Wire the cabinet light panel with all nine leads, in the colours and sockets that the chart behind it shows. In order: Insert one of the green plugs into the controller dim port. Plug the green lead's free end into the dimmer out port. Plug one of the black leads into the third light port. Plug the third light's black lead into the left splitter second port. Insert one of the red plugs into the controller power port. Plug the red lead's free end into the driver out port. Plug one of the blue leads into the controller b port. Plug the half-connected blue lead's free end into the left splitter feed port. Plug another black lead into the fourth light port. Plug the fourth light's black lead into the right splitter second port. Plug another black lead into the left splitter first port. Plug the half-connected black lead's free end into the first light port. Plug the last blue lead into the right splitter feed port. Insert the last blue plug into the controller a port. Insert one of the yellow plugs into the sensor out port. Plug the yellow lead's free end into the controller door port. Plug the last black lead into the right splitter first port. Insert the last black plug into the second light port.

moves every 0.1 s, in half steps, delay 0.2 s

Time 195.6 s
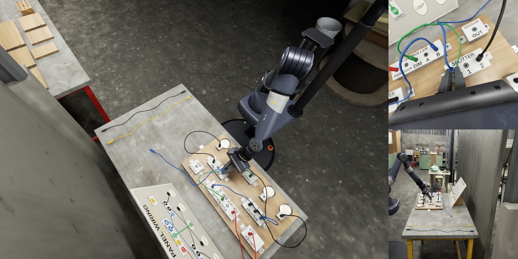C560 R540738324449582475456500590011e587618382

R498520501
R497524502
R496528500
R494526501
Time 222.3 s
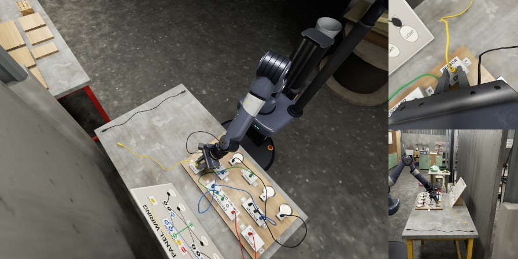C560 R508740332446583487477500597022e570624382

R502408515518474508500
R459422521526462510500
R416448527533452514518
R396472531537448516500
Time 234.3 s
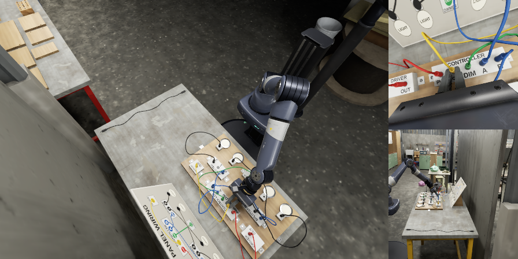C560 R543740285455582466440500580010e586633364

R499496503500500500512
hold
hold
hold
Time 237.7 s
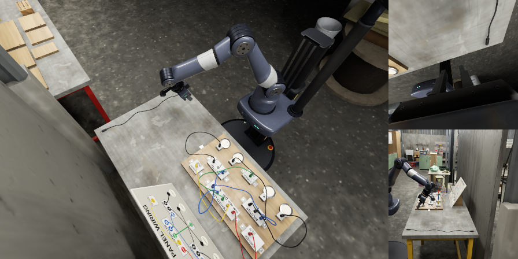C560 R495718426542587526444502583031e544626421

R461556602513500483500
R472580580513500486500
R487590554510500490500
R501584530508498493500
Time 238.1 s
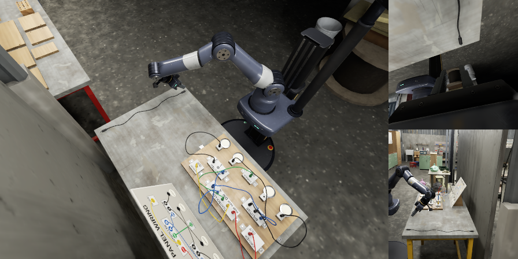C560 R486722448553578534445501583031e530642430

R510566517505498497500
R510544510
R507522505
R505508502
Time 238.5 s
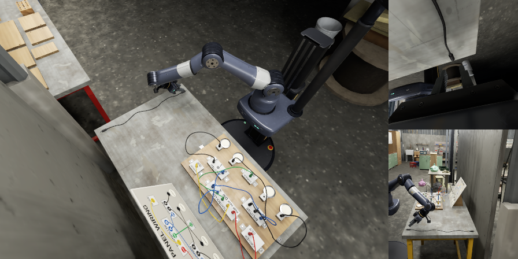C560 R484742459559571539445501583031e522656434

R503502501
hold
hold
hold
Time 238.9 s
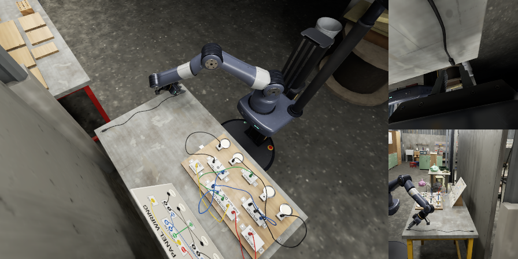C560 R485745460559571539445500583031e522657434

hold
hold
R502500496
hold
R503498498
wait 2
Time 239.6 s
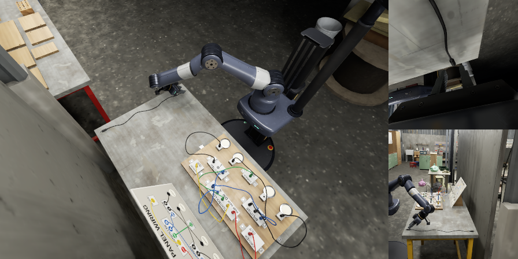C560 R485745459559571539445500583031e522657434

R507510508502500499492
R511522512
R509526508
R505522502
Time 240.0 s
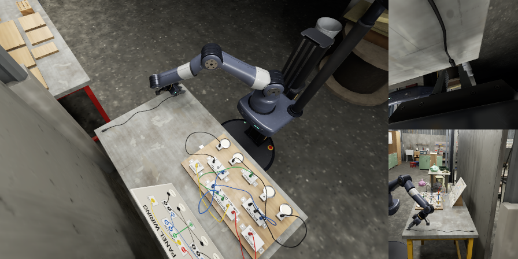C560 R486747460559571539445500583024e522657434

R502516499
R500510500
R501504502
hold
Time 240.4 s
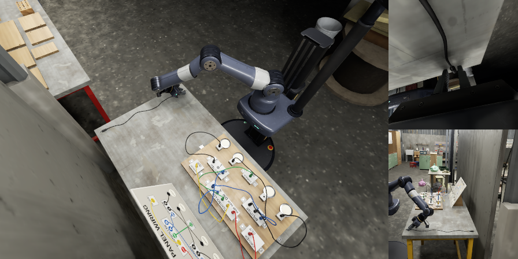C560 R487751461559570539445500583023e521659434

R503502501500500500477
hold
hold
R500502504501500502500
hold
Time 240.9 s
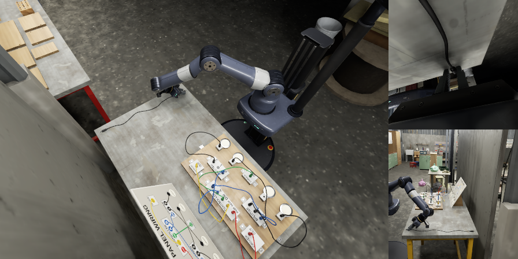C560 R487752460559570539445500583014e521660434

hold
R503502501
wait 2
R503476501
R503448498504500502500
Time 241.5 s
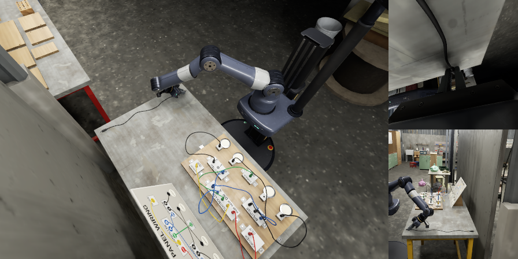C560 R487752461559570540445500583011e521660434

R507420489512498509500
R512408480522496518500
R516394468526494526500
R521388456529492534500
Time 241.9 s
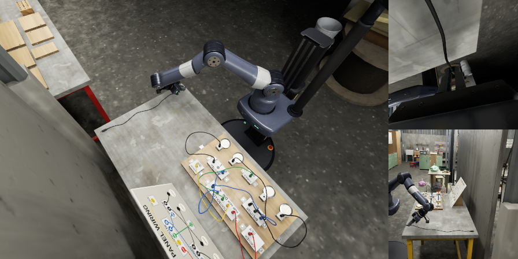C560 R487742460557570543444495583011e524652433

R528402436530490541500
R534426419527488544500
R540448404522486552500
R545466397517484555500
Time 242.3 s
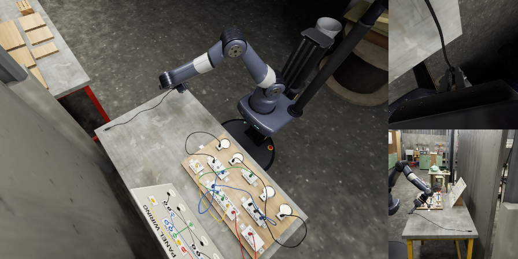C560 R492718448532571563446459573011e540630422

R547482393509482557500
R545492392503480558500
R546498394494478559500
R546500394486476556500
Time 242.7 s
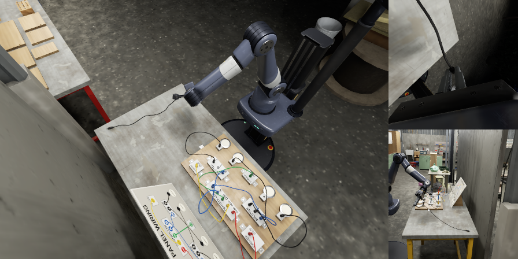C560 R501711425493569572460432561011e561616411

R545500392478472554500
R543500393470470549500
R543500393463470540500
R544500390457468534500
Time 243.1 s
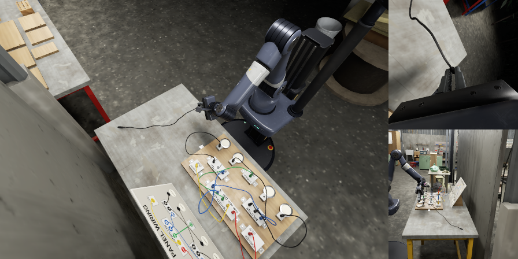C560 R511711401452565559478426563011e578610406

R543500386453466527500
R546500382448466518500
R545500385451468507500
R545500380452468500500
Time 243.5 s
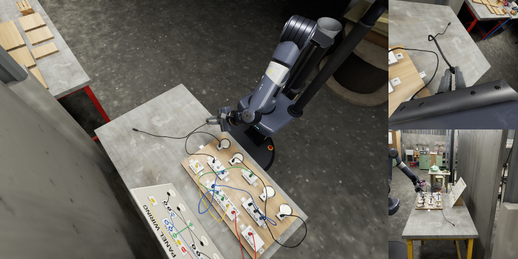C560 R521711377426564523476444579011e590607407

R544502379456468491500
R544506383462470485500
R541520390467474482500
R533536401473478481500
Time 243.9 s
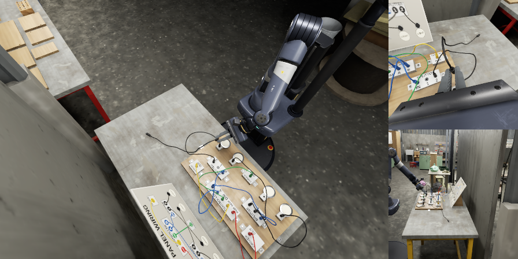C560 R531712354426566488459469586011e595605408

R514556432478484482500
R495568466485488486500
R485568486492492491500
R484562493496496493500
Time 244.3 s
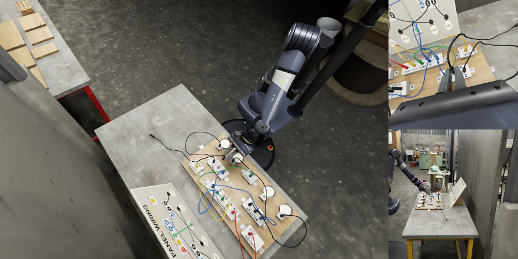C560 R538720334439570463443493582011e593608400

R487548493
R491536496
R494520497
R496510500
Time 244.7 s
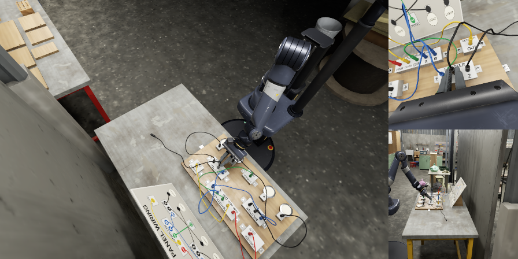C560 R536734331445572458439500579011e585614389

hold
R498500501
hold
hold
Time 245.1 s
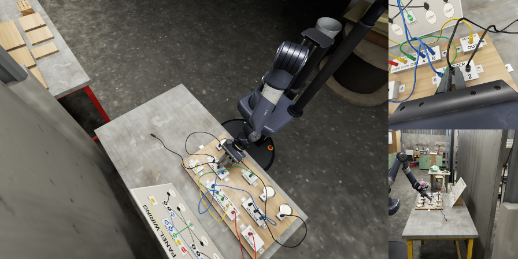C560 R535736331445572458439500579011e583616386

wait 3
R500500504
hold
hold
R499498503
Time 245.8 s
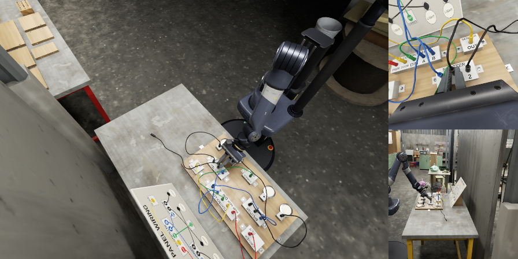C560 R535737331444572458439500579011e583616386

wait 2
R500502500498500501500
R500504500
R501506502
R501508502
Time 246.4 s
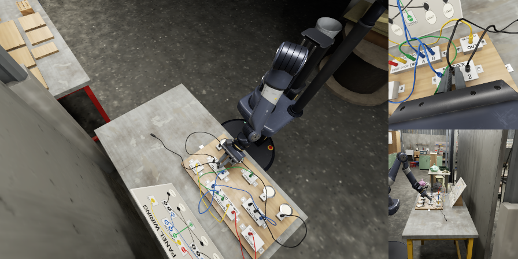C560 R535737331444571457439500579011e583617386

R498510501
R498512501
R498518501
R497522499
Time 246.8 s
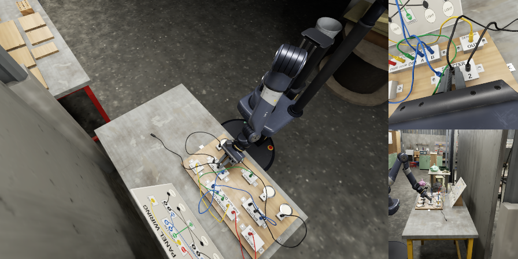C560 R535738331444571457439500579011e582618384

R496524498
R495524498
hold
R495522498
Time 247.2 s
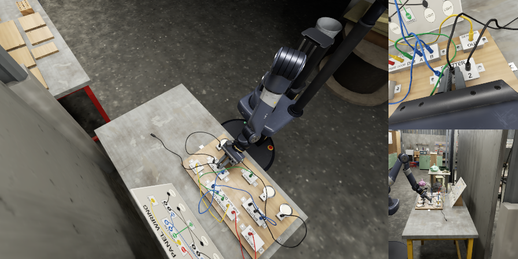C560 R535740331443570457439500580011e581619382

R498510501
R499498503
R501496502
hold
